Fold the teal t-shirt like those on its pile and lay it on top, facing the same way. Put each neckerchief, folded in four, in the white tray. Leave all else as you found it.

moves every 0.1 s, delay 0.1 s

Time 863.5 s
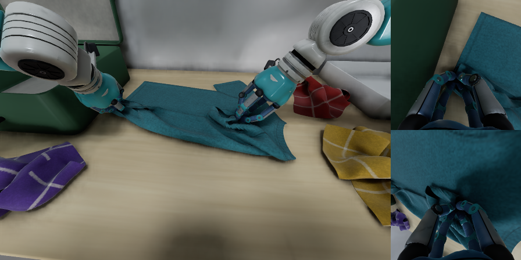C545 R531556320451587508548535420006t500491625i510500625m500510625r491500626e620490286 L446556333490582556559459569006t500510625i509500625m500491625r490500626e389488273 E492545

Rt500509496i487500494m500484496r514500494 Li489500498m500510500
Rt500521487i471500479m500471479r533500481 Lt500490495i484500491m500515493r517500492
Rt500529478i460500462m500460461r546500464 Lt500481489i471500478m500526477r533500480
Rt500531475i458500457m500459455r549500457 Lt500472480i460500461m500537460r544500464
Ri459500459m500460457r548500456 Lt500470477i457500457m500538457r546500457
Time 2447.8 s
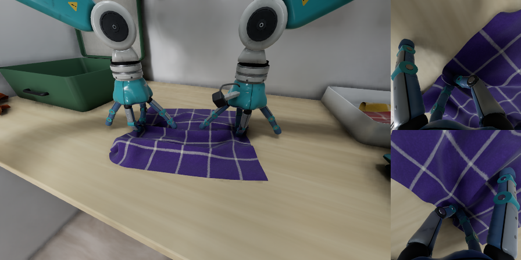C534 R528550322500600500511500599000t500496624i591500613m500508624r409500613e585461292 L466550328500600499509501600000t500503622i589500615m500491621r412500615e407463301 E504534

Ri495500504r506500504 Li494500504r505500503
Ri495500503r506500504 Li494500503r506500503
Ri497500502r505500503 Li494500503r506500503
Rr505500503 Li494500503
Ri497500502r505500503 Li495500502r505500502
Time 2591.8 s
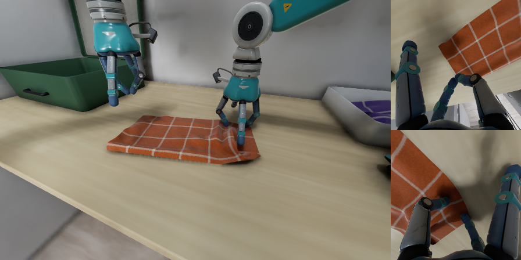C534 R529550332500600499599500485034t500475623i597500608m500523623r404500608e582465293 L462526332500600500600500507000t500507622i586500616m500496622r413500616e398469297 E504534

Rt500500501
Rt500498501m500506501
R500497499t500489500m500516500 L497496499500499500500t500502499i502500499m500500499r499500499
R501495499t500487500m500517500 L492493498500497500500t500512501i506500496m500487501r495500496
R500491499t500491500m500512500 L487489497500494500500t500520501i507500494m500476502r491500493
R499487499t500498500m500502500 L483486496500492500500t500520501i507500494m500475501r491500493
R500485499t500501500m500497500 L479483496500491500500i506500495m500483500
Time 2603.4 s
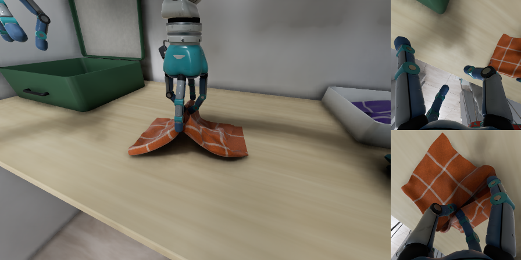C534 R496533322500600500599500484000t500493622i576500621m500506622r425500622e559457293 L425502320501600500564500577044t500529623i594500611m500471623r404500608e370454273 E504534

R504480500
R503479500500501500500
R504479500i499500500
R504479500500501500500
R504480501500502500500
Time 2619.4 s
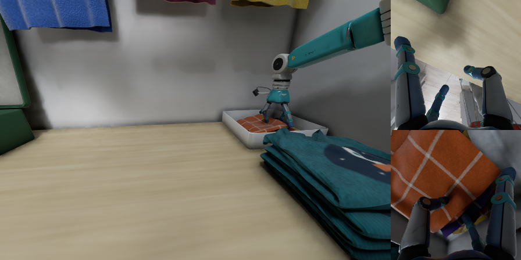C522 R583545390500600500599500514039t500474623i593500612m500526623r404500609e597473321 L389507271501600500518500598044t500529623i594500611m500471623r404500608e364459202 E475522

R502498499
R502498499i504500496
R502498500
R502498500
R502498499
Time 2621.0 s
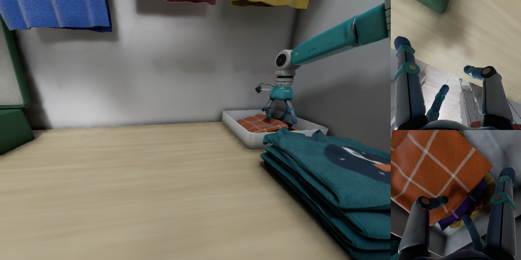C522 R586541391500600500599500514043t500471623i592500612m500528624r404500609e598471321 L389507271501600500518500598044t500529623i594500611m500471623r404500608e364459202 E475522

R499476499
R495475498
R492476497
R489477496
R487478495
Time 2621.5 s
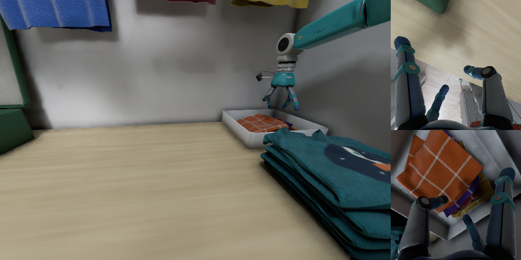C522 R584529390500600500599500514044t500471623i592500612m500528624r404500609e599463320 L389507271501600500518500598044t500529623i594500611m500471623r404500608e364458202 E475522

R486479495
R486480495
R486481495
R485482495
R483484494
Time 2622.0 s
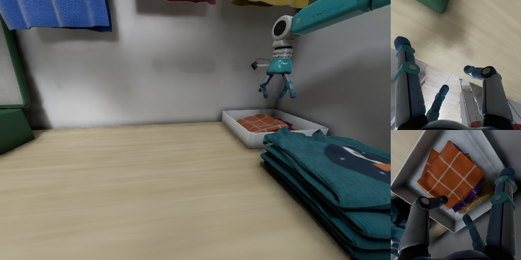C522 R576518388500600500599500514044t500471623i592500612m500528624r404500609e598458319 L389507271501600500518500598044t500529623i594500611m500471623r404500608e364458202 E475522

R482484493
R482486493
R484489494
R487491495
R491493496
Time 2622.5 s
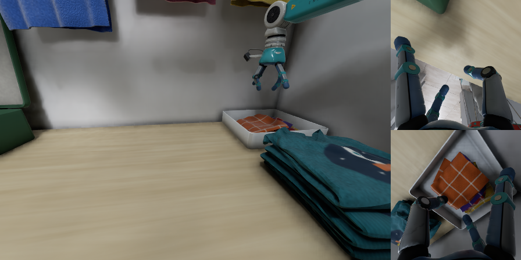C522 R567511385500600500599500513044t500471623i592500612m500528624r404500609e597454319 L389507271501600500518500598044t500529623i594500611m500471623r404500608e364458202 E475522

R496496497
hold
hold
R499496495t500497500m500504500 L500498498500499500500t500504500m500496500
R496493489t500488500m500512500 L500497498t500512500m500487500
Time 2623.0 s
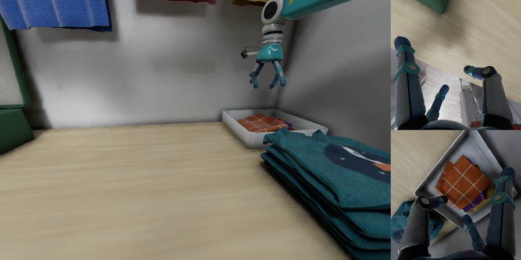C522 R564510384500600500599500514044t500471623i592500612m500528624r404500609e596453319 L389507271501600500518500598044t500529623i594500611m500471623r404500608e364458202 E475522

R493489483500499500500t500480500m500520500 L501496498t500520500m500480500
R490487479t500476500m500525500 L501496497500499500500t500523500m500476500
R489486476 L501496496
R487485473500499500500m500511499 L501495497500499500500
R486485472 L501495497500499500500
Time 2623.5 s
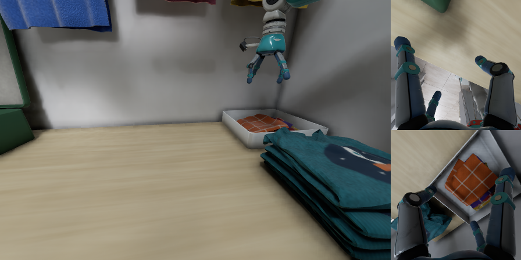C522 R559504373500600500599500515096t500445623i592500612m500554624r404500609e601449315 L390505270501600500516500599095t500555623i594500611m500446624r404500608e364458202 E475522

R486486472500499500500 L501495497500499500500
R486488471499499500500e506489492 L501495497500499500500
R486489471499499500500e505490493 L501495497500499500500
R485490472 L501495496500498500500
R485492472500499500500 L501495497
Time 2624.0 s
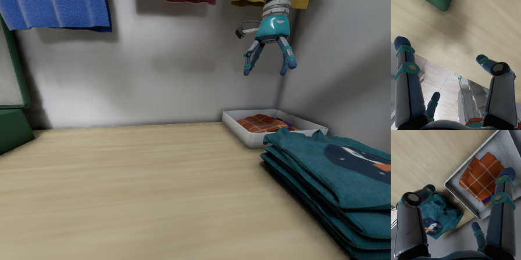C522 R551498358501600500599499517100t500443623i592500612m500557623r404500609e606444311 L390504268501600500514500599099t500556623i594500611m500444623r404500608e364457201 E475522

R484492472500498501500 L500495497500499500500
R484492472 L500495497500499500500
R484493471499499500500 L501495497500499500500
R484493471499498500500 L501495497500499500500
R483494472500498500500 L501495497500498500500
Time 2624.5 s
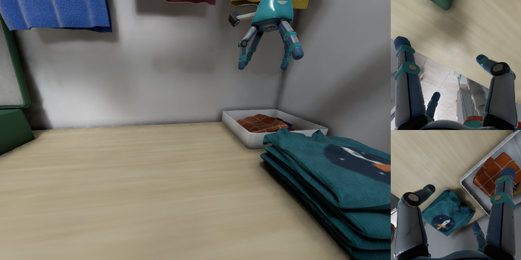C522 R542494343500600500598500519100t500443623i592500612m500557623r404500609e606442309 L390501267501600500512500599099t500556623i594500611m500444623r404500608e364456200 E475522

R483495472 L501495496
R484495474500499500500 L501495497
R486496476 L501496497500499500500
R489498481499499500500e494493500 L501497498
R492498487 L500497498
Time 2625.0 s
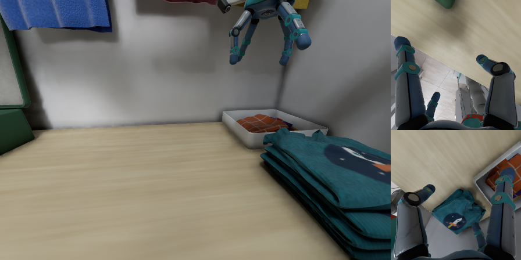C522 R533493329500600500598499521100t500443623i592500612m500557623r404500609e604439310 L390500266501600500509500600099t500556623i594500611m500444623r404500608e364455198 E475522

R496499493500499500500
hold
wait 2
E502500
E517500
E544501
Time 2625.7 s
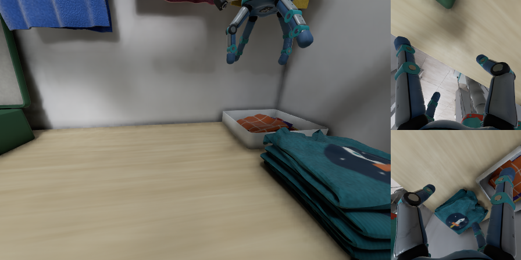C522 R532492326501600500597499522100t500443623i592500612m500557623r404500609e602438310 L390499266501600500509500600099t500556623i594500611m500444623r404500608e364455198 E475522

E578502
R500498499 E609504
E630505
E637505
E630504
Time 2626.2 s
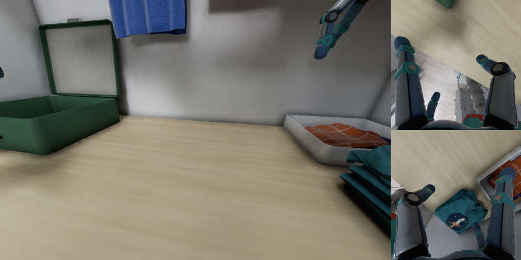C523 R570492305500600500598500480100t500443623i592500612m500557623r404500609e627437260 L416499308501600499550500587099t500556623i594500611m500444623r404500608e365455257 E500523

E609504
E576503
hold
hold
hold
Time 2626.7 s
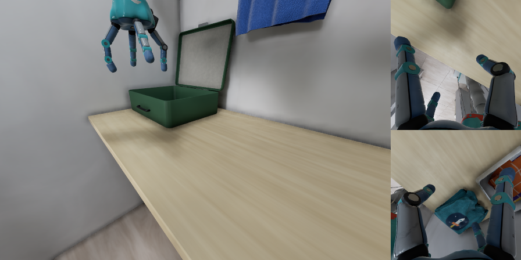C524 R601492257500600499573499432100t500443623i592500612m500557623r404500609e626437189 L471498340500600499588500548099t500556623i594500611m500444623r404500608e401454323 E531524

hold
hold
hold
hold
hold
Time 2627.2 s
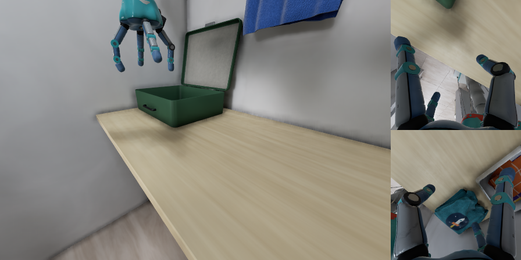C524 R601492255500600499572499430100t500443623i592500612m500557623r404500609e626437187 L473498340500600499589500547099t500556623i594500611m500444623r404500608e402454325 E532524

hold
hold
hold
hold
hold
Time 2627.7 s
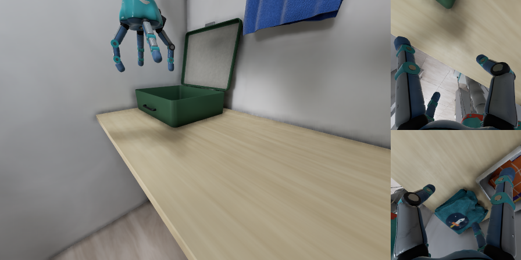C524 R601492255500600499572499430100t500443623i592500612m500557623r404500609e626437187 L473498340500600499589500547099t500556623i594500611m500444623r404500608e402454325 E532524

done
